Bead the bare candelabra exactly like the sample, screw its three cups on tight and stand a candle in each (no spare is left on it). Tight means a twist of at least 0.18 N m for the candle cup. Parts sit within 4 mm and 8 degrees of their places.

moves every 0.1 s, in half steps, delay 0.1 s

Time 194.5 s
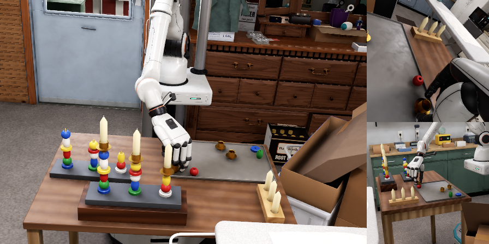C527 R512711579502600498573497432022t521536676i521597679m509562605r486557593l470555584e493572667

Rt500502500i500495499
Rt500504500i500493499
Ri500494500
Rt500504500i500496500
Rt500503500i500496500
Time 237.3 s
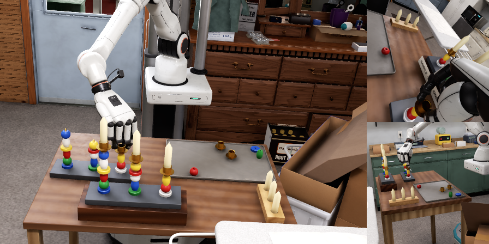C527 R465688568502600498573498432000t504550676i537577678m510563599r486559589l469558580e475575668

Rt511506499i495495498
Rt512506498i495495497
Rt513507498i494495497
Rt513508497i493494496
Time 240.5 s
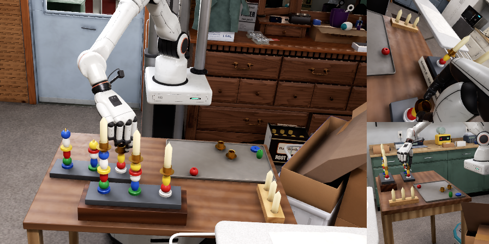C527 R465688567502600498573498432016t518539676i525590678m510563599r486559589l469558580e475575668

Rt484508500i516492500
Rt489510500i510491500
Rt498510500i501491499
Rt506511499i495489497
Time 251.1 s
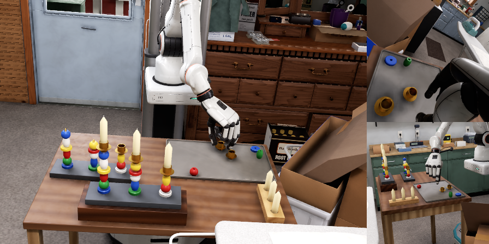C527 R560703608501600499591499460021t521537676i522596678m509562605r486557594l470556585e511562683

R525504513498498496500
hold
hold
hold
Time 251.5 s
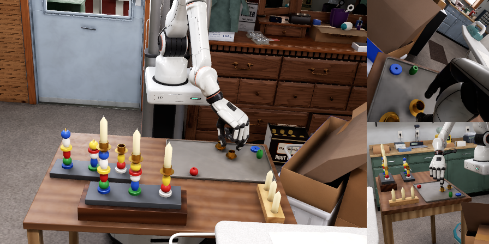C527 R565704610502600498592497461021t521537676i522596678m509562605r486557594l470556585e512563683

hold
hold
R496498500
hold
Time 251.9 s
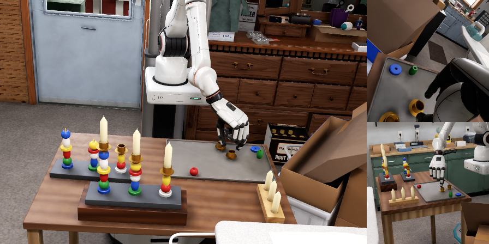C527 R565704610503600498592497461021t521537676i522596678m509562605r486557594l470556585e512563682

hold
hold
R506514503
R514530504502500500500
R510536503
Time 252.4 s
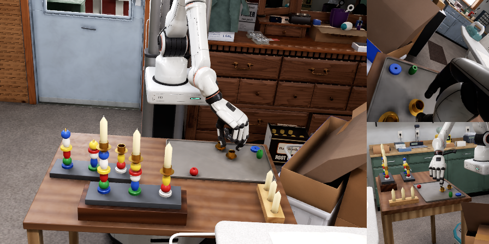C527 R566706610503600499592497461021t521537676i522596678m509562605r486557594l470556585e514564680

R502530500
R498516500
hold
hold
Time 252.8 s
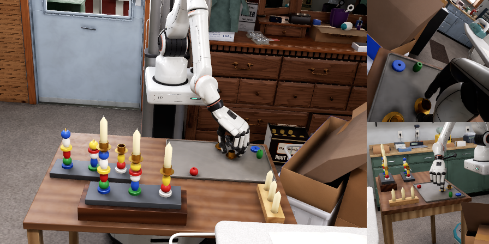C527 R567712610502600500592498461021t521537676i522596678m509562605r486557594l470556585e515566676

hold
R500498502t501502500i500498500
Rt501504500i500496500
hold
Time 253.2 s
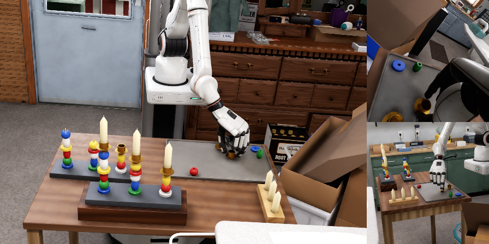C527 R567712610502600499592498461018t521539676i522595678m509562605r486557594l470556585e515566677

R498498502t500503500i500496500
Rt500503500i500496500
Ri500496500
Rt500503500i500495500
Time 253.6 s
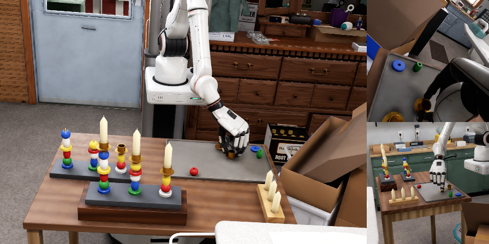C527 R567712610503600499592497461012t522542676i522590678m509562605r486557594l470556585e515566677

Rt499503500i500495500
Rt499498500i500495500
Rt500502500i500497499r500500499l500500499
Rt501507498i501493497m500500496r500500496l500500497
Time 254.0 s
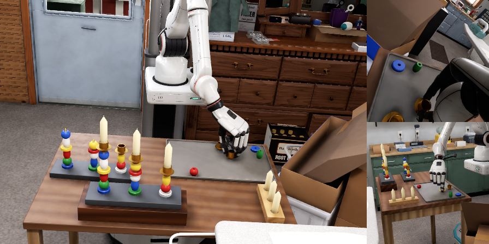C527 R567712610503600499592497461011t521542677i522586678m509562605r486557593l470556584e515566677

Rt501513497i501491497l501501496
R498494502m500500495r500500496l501501496
R490476499m500500495r500500496l501501496
R479458494i501490497r500500496
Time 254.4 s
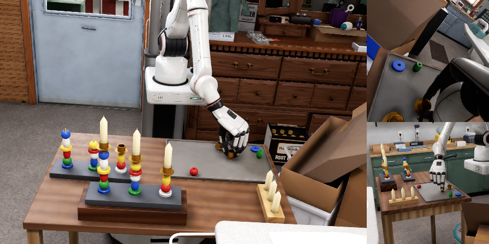C527 R566710610502600499592498461009t521544676i522586678m509562600r486557589l470557580e514565678

R452450482m500500496r500501496l501501497
R425452473m500500496r500501496l500501497
R409456466
R407462465t502511497m500500496r499501496l500501497
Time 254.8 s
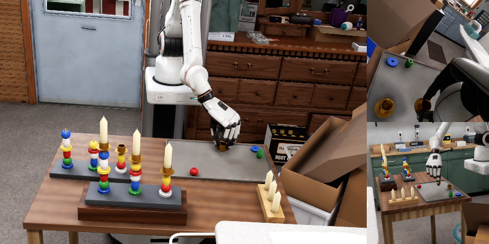C527 R552700604503600498592496461009t521544676i522586678m509563595r486558584l470558576e507562682

R407466465502500502500m500500496r499501496l500501497
R405466465
R405470465m500501497r500502498l500501498
R405470465
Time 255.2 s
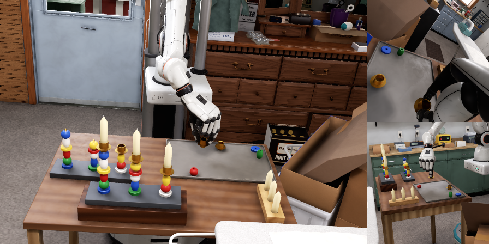C527 R532693597503600499592496461009t522544676i522586678m509563591r486559580l469559573e500562682

R405472465
R405472465
R405474465
R403474465
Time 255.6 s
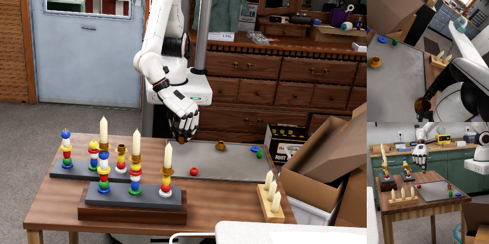C527 R511686589503600499592497461009t522544676i522586678m510564590r486560580l469560572e492564679

R405476465
R405478465
R403478465
R403478465
